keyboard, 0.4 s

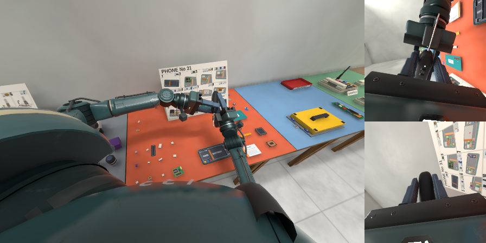R 159 339 459, -22 -38 90, -22 92 33, 32. L 135 350 406, 97 24 -3, -22 92 32, 40. Base. Head 28 47. Camera 557, 0 73 68, 100 0 0

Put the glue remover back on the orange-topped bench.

R> x5 L> s1 x14
